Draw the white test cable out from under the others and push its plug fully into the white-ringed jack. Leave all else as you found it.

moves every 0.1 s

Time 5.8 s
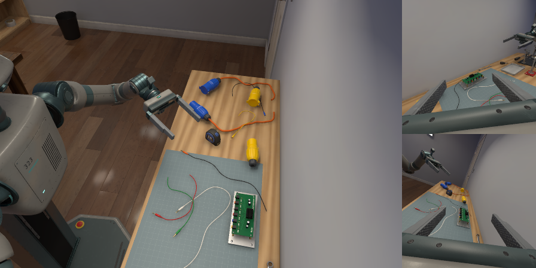C547 R509694306536518591592475469128e411722256 L491695441569525433431494427128e399730536

R499499500 L499499500
L498502496502502501500
L498507489506506502495
L498514480510513503500
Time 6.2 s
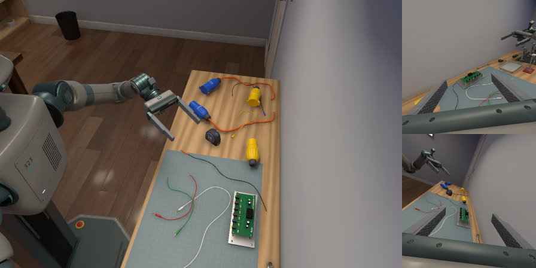C547 R509694306536518591592475469128e411722256 L491696438566529431428496430123e401729536

L497521471514519504486
L497526466515523505500
L496528464515526504485
L495528465514529504500
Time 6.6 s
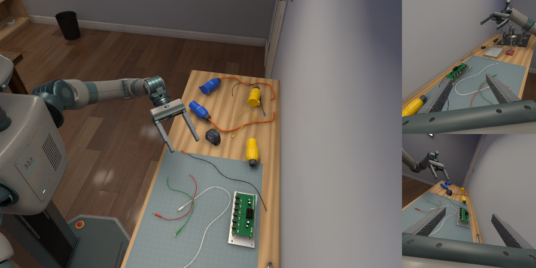C547 R509694306536518591592475469128e411722256 L490706426543545422411504454094e414721536

L495528466513530503486
L495526467512531502500
L496526468511531501486
L496525470510531500500
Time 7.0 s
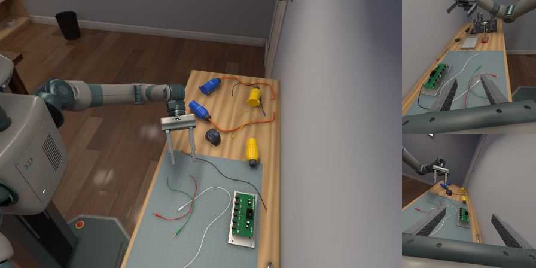C547 R509694306536518591592475469128e411722256 L488716414510558419401506492066e431721525

L497524472509531500486
L497523473508532500500
L497523474507532500485
L498523475507532500500
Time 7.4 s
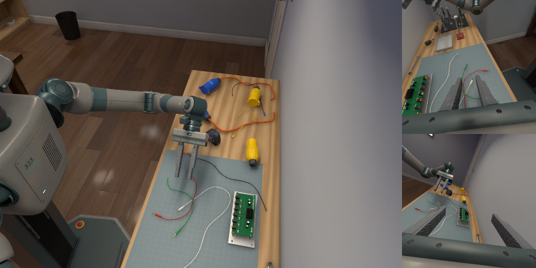C547 R509694306536518591592475469128e410722256 L487725404479565427405505532037e447720509

L498523477506531500489
L498523479505529500500
L498524480505526500500
L497526483504522500500e524489464
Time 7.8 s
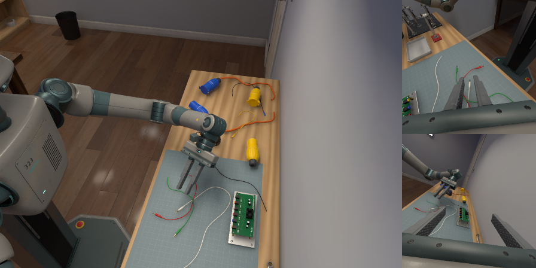C547 R509694306536518591592475469128e410722256 L487734396455569443423502564026e459718491

L496527485503517500500e517492472
L496526490502511500500
L495522493
L496514496
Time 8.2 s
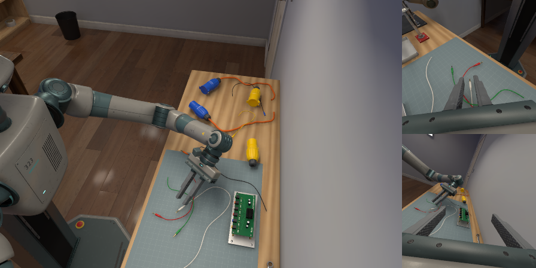C547 R509694306536518591592475469128e410722256 L485743392447570451432500573026e463717483

hold
hold
hold
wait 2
L499499502
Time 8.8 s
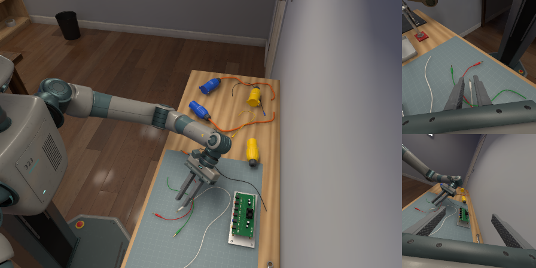C547 R509694306536518591592475469128e410722256 L485744392448570451432500573026e462718483

hold
L498499502
hold
hold
hold
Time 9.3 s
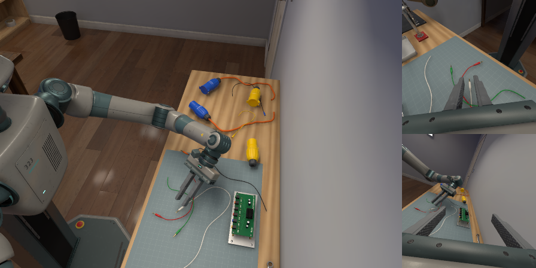C547 R509694306536518591592475469128e410722256 L485744392448570451432500573026e462718484

L498506500500501500493
L497513498
L496520497
L497521497
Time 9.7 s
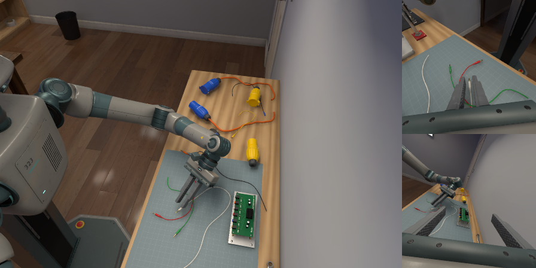C547 R509694306536518591592475469128e410722256 L484748391447570452432500574019e461720483

L497518499
L498512500
L498506500
hold
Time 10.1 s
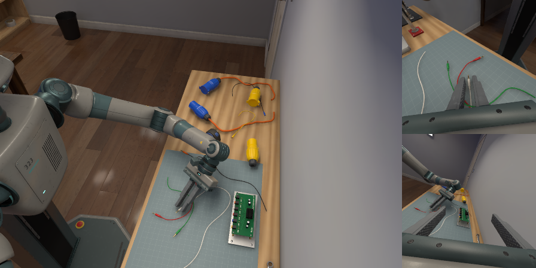C547 R509694306536518591592475469128e410722256 L484753391447570452432500574019e460722482

hold
L499499501500500500481
hold
hold
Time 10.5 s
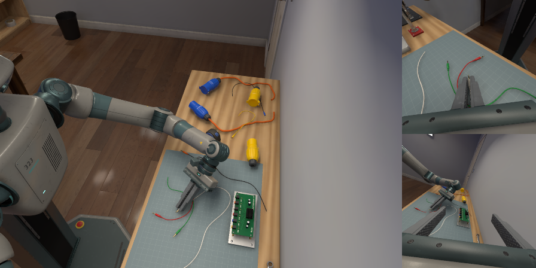C547 R509694306536518591592475469128e410722256 L484754391447570452432500574007e460722482

hold
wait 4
L497488500499498499500
L494475500499495499500
L491458499499490499500
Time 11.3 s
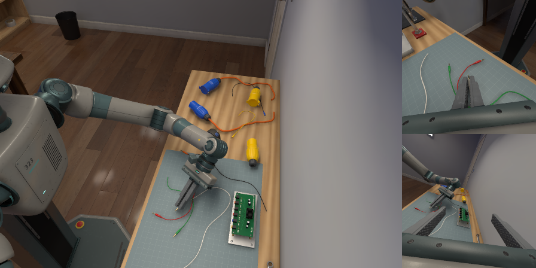C547 R509694306536518591592475469128e410722256 L483748391450570450430501571006e460722484

L488446499498485499500
L487438499498481498500
L488435501498478498500
L491434503498477498500
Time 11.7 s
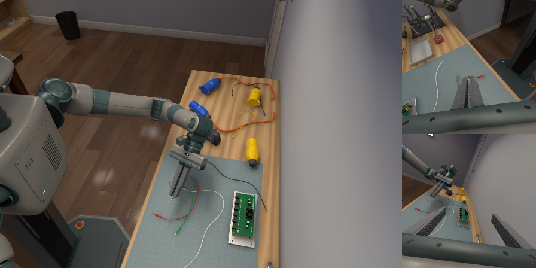C547 R509694306536518591592475469128e410722256 L479727390466571438414504552006e459717494

L494434504498476498500
L497434507498476498500
L499434509498475498500
L503435512499474498500
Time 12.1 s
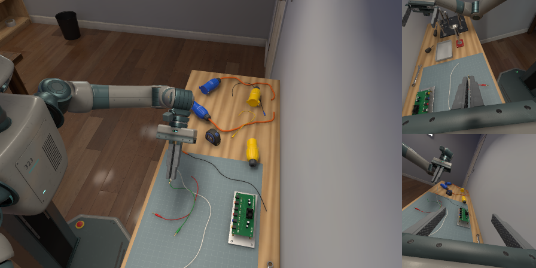C547 R509694306536518591592475469128e410722256 L478703393489570430403508523006e459706503

L506435515499474498500
L511436519500474497500
L515437522500474497500
L519439525500474498500
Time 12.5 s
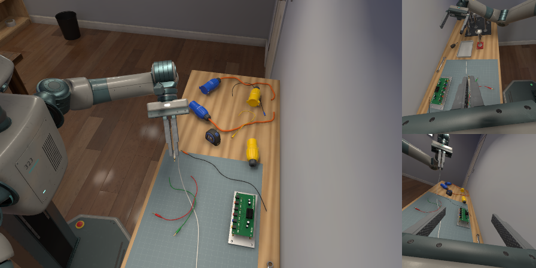C547 R509694306536518591592475469128e411722256 L483680399515570430401511490006e462690509

L522441528500474498500
L526444531500476498500
L530447533501477498500
L533450536501478499500
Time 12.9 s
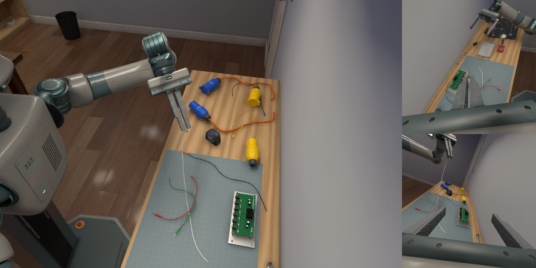C547 R509694306536518591592475469128e411722256 L494660410536570438409513461006e462674512

L536453537501479499500
L538456539501480499500
L539459540501481499500
L540461541501482499500
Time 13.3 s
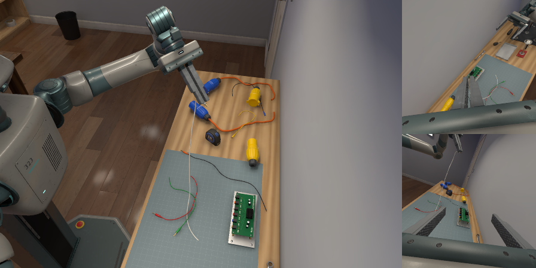C547 R509694306536518591592475469128e410722256 L508645423550571450421513440006e462661512

L542463542500483498500
L543466541500485499500e496475501
L543469542501486499500e494473502
L541471540501488499500e496475499
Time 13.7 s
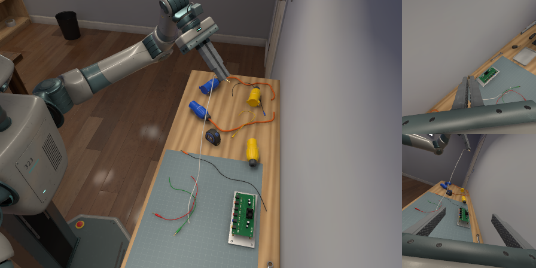C547 R509694306536518591592475469128e410722256 L524633438558571460433513427006e460651513

L538474536501489498500e499481496
L533479531500491498500
L527483525500492499500
L520487519500494499500
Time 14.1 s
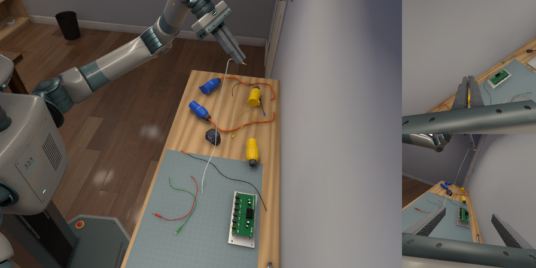C547 R509694306536518591592475469128e410722256 L536625448562570466442514420006e460645511

L514491514
L508494508501498499500
L503497504
hold
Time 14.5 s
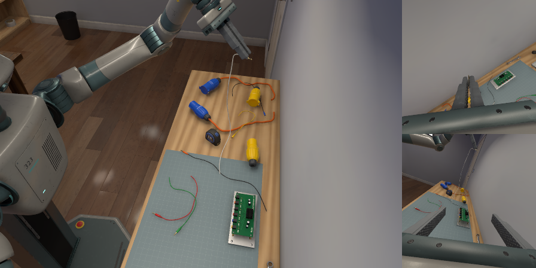C547 R509694306536518591592475469128e410722256 L540624451564570469444515419006e460642510

hold
hold
hold
hold
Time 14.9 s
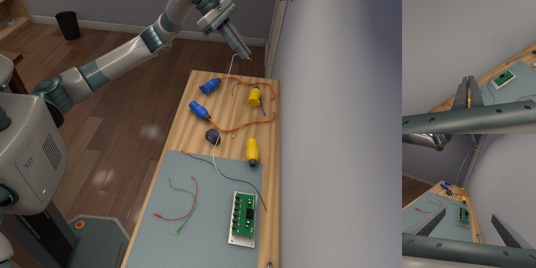C547 R509694306536518591592475469128e410722256 L540624450564570469444515419006e460642510

hold
hold
hold
hold
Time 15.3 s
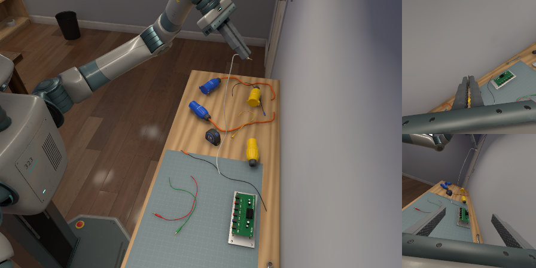C547 R509694306536518591592475469128e410722256 L540624450564570469444515419006e460642510

hold
hold
hold
hold
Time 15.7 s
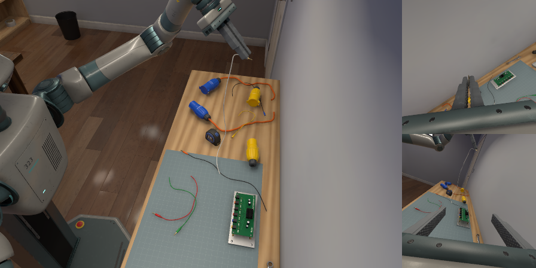C547 R509694306536518591592475469128e410722256 L540624450564570469444515419006e460642510

hold
hold
hold
hold
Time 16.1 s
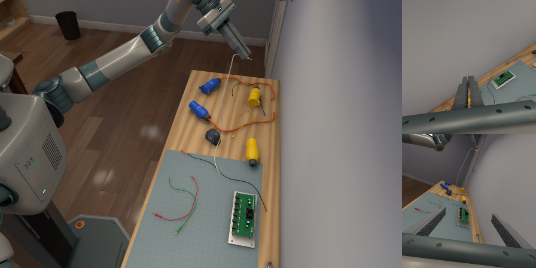C547 R509694306536518591592475469128e410722256 L540624450564570469444515419006e460642510

hold
hold
hold
hold
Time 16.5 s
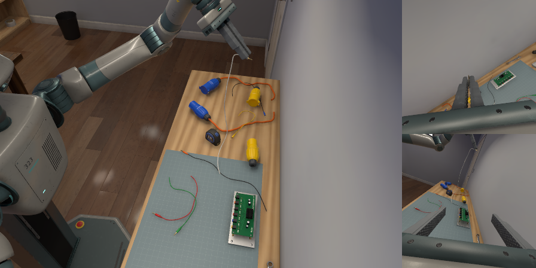C547 R509694306536518591592475469128e410722256 L540624450564570469444515419006e460642510

hold
hold
hold
hold
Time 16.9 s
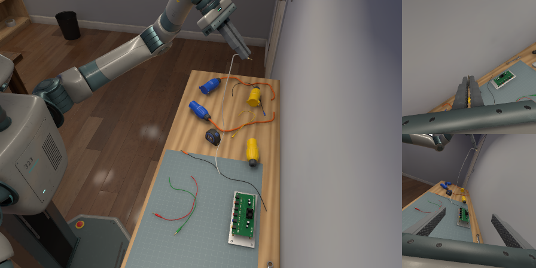C547 R509694306536518591592475469128e410722256 L540624450564570469444515419006e460642510

hold
hold
L498509495500496500500
L497521489501491499500
L495537480502485499500
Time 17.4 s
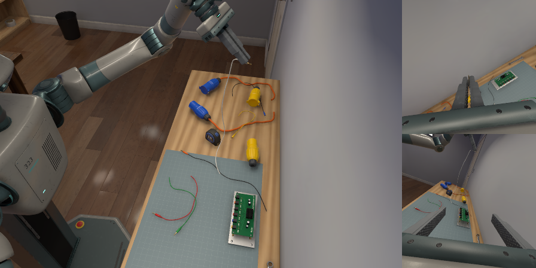C547 R509694306536518591592475469128e410722256 L539629448566570474450516415006e461644510

L493547474502481499500
L491555470501481499500
L489558468501481499500e510515489
L488560468501483500500e510513488
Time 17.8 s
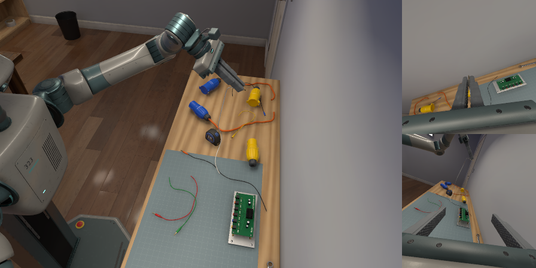C547 R509694306536518591592475469128e410722256 L536649437572569492472518406006e464651508

L487561468501485500500e510505485
L487561468500487500500e512509482
L487561468500489500500e512506481
L487562468499491500500e514511476
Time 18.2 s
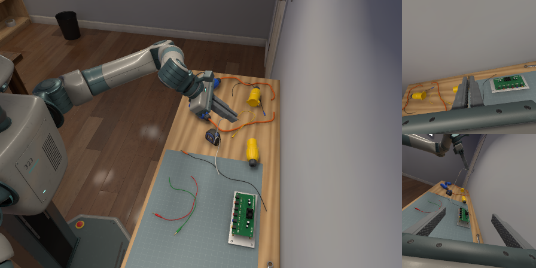C547 R509694306536518591592475469128e410722256 L532671425573569504488519403006e467654502

L487562468499493500500e513511478
L486563468498495501500e513515477
L487562468498496501500e514522474
L487562468497498500500e513531474
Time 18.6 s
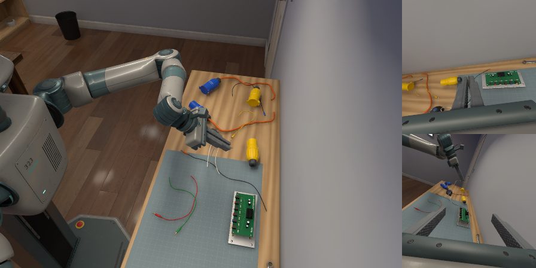C547 R509694306536518591592475469128e410722256 L527694414572569508495517402006e472659493

L488562467497500500500
L489563467497502500500
L490563467497504500500
L493562468496506500500
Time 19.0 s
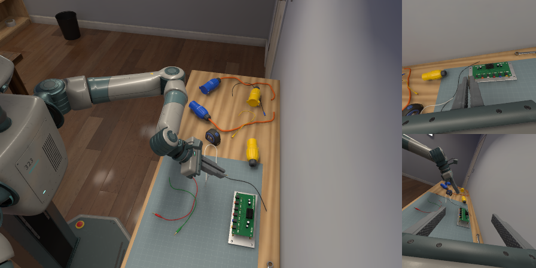C547 R509694306536518591592475469128e411722256 L523717401572569504492514401006e475673484

L495559470496507500500
L499553474496507500500e498535490
L502545477497507500500e498527491
L506536483497506500500e497522495
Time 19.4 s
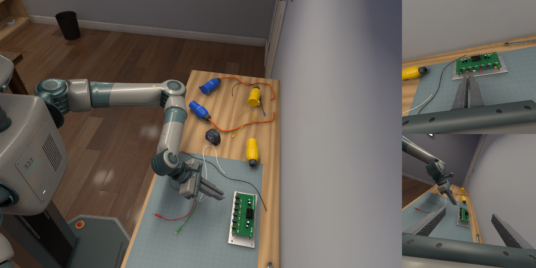C547 R509694306536518591592475469128e410722256 L523736391572570495484510402006e475686480

L509528487498505500500e497518498
L510519492498503500500e498512498
L509512496e499508497
L506506498e500503498
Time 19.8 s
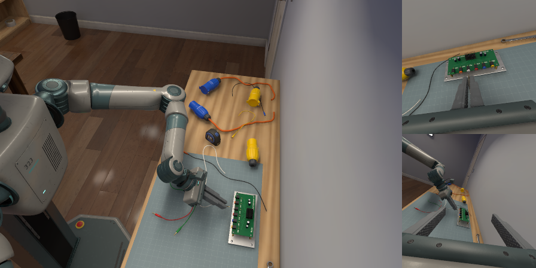C547 R509694306536518591592475469128e410722256 L527744388571570492481508402006e474691479

hold
hold
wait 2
L501499501
L503499500
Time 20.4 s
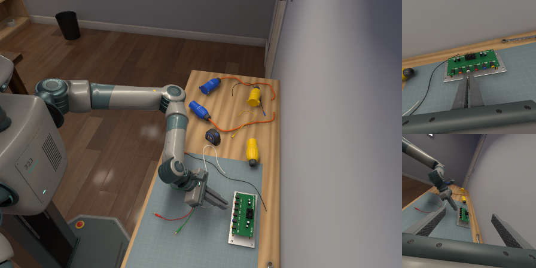C547 R509694306536518591592475469128e410722256 L528744388571570492481508402006e474691479

L505499499
L506499500
L505498500
L505498500
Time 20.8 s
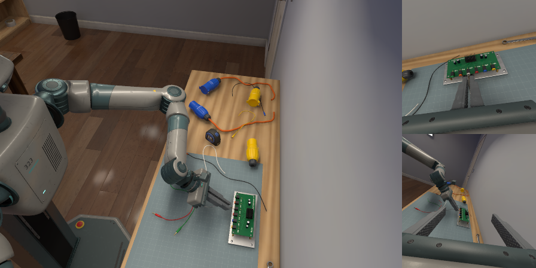C547 R509694306536518591592475469128e410722256 L530744387571570492481508402006e474691478

L505499500
L505499500
L506499500
L507499500499500498500
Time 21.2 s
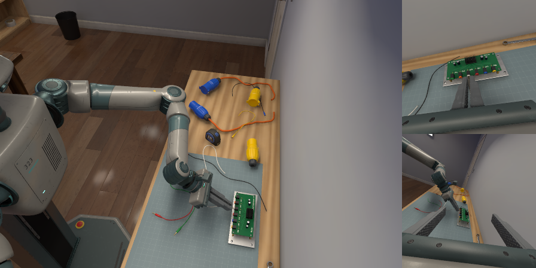C547 R508694306536518591592475469128e410722256 L532744387571570492481508402006e475690477

L508499500
L507499500
L509499500500501498500
L510499499
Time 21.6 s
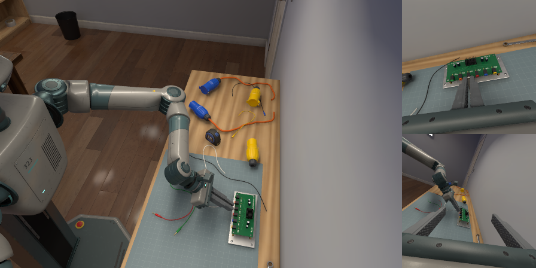C547 R508694306536518591592475469128e410722256 L533744387572569491480508402006e475691477

hold
hold
hold
L501498501499500499500
L498498502499500500500
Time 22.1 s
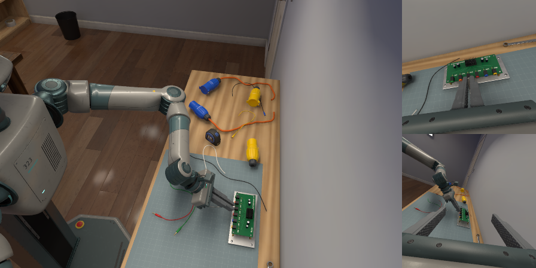C547 R508694306536518591592475469128e411722256 L533744387571569491480508402006e475691477

L497498502
L497498501500500500500
hold
hold
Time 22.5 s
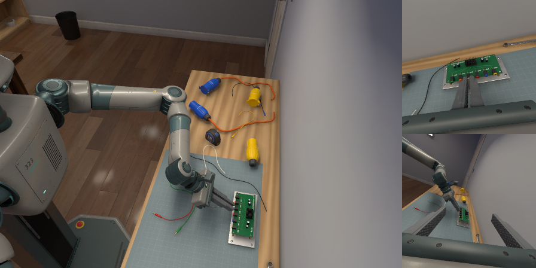C547 R509694305536518591592475469128e410722256 L533744387571570491480508402006e475691477

hold
L498498501500500500519
L498497501
L495491502
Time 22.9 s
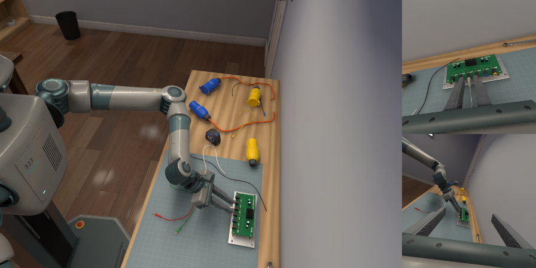C547 R509694306536518591592475469128e410722256 L533744387571570491480508402025e475691477

L492485502500500500509
L486475503
L480468503500500500520e503481503
L475462504
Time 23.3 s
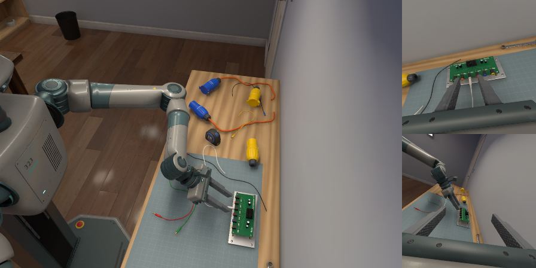C547 R509694306536518591592475469128e410722256 L529736388571569491480508402054e475687478

L471459504500500500517
L470460504
L472463504500499500508
L477470504
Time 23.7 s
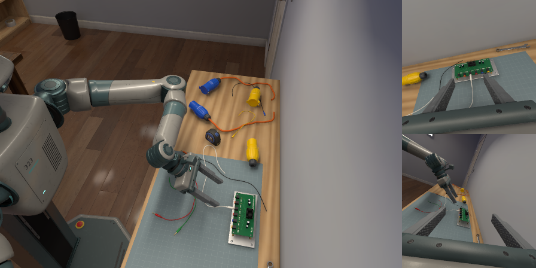C547 R509694306536518591592475469128e410722256 L519722389572569491480508402079e476679480

L483477503
L490487502
hold
hold
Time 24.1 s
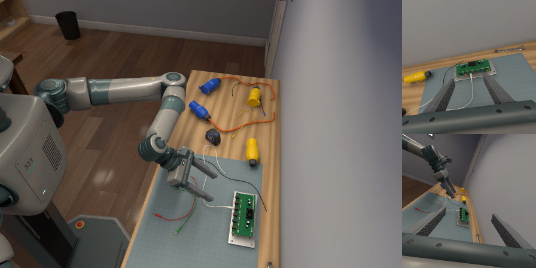C547 R509694306536518591592475469128e410722256 L515716390572569491481508402079e476676479

hold
hold
hold
hold
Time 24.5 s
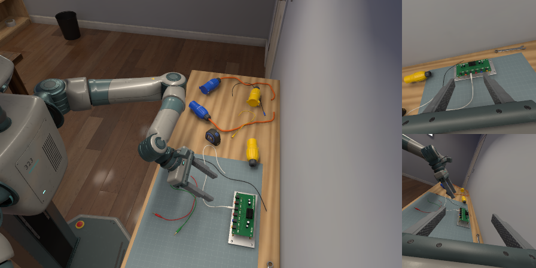C547 R509694306536518591592475469128e411722256 L515716390572569492481508402079e476676479

hold
hold
hold
hold
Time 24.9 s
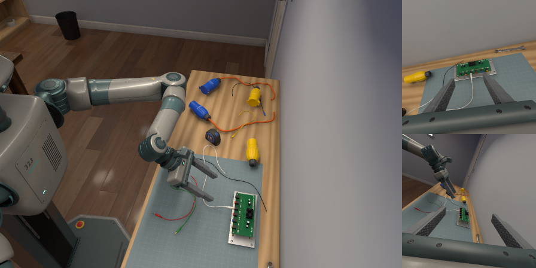C547 R509694306536518591592475469128e410722256 L515716390572569492481508402079e476676479

done
